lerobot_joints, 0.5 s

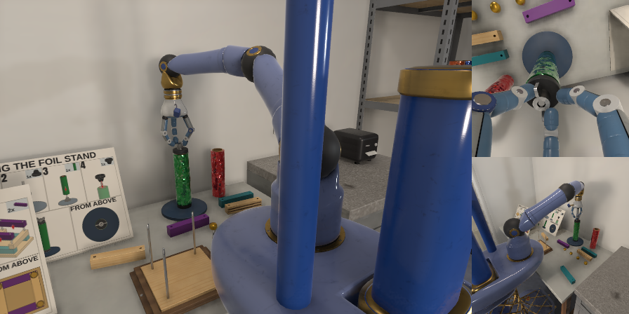R joints -153 -61 -114 62 -53 86 -15, 644 13 268, -1 0 -100, 74 67 -1, 25, tips 0 -27 146, 14 9 145, -15 10 144. Torso joints 591. Base. Camera -317 429 538, 78 -54 -30, -57 -82 -1
{"j1.pos": -153.1, "j2.pos": -60.6, "j3.pos": -114.0, "j4.pos": 61.6, "j5.pos": -53.0, "j6.pos": 85.9, "j7.pos": -15.3, "grip.pos": 18, "thumb_x.pos": 0.0, "thumb_y.pos": -27.3, "thumb_z.pos": 145.7, "index_x.pos": 14.4, "index_y.pos": 8.7, "index_z.pos": 144.5, "middle_x.pos": -14.8, "middle_y.pos": 10.0, "middle_z.pos": 144.3, "t1.pos": 590.8, "forward.pos": 0.0, "left.pos": 0.0, "turn_left.pos": 0.0}

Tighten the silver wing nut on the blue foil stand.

{"j1.pos": -155.3, "j2.pos": -58.9, "j3.pos": -119.2, "j4.pos": 59.9, "j5.pos": -49.2, "j6.pos": 84.5, "j7.pos": 4.9, "grip.pos": 19, "thumb_x.pos": 0.0, "thumb_y.pos": -27.3, "thumb_z.pos": 146.9, "index_x.pos": 16.0, "index_y.pos": 9.8, "index_z.pos": 145.7, "middle_x.pos": -16.3, "middle_y.pos": 9.3, "middle_z.pos": 145.5, "t1.pos": 589.7, "forward.pos": 0.2, "left.pos": -0.2, "turn_left.pos": 0.0}
